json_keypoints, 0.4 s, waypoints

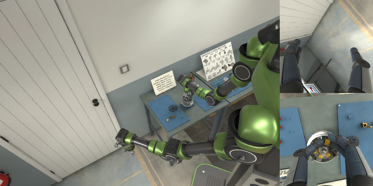R 428 -476 945, -12 25 -96, 63 77 12, 12, tips 0 -15 145, 12 12 146, -12 16 147. L 727 220 1018, 48 0 -88, -88 0 -48, 126, tips 0 75 145, 12 -74 147, -12 -74 147. Base. Camera 211 614 2184, 40 -58 -71, -89 -43 -15
{"right": {"points": [442.2, -505.8, 1060.4, 417.6, -488.6, 943.1, 437.9, -463.9, 946.9], "thumb": [0.0, -15.3, 145.3], "index": [11.5, 12.0, 145.5], "middle": [-11.5, 15.8, 147.0]}, "left": {"points": [669.8, 220.0, 1123.8, 662.9, 220.2, 983.5, 791.3, 220.1, 1053.3], "thumb": [0.0, 75.2, 145.4], "index": [11.5, -74.1, 146.5], "middle": [-11.5, -74.1, 146.5]}, "base": [0.0, 0.0, 0.000]}

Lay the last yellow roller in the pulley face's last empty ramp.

{"right": {"points": [442.4, -506.0, 1068.4, 417.1, -489.7, 951.0, 438.7, -463.4, 955.0], "thumb": [0.0, -16.0, 145.4], "index": [11.5, 15.3, 146.7], "middle": [-11.5, 15.1, 146.8]}, "left": {"points": [669.8, 220.0, 1123.5, 663.1, 220.3, 983.2, 791.4, 220.2, 1053.1]}}
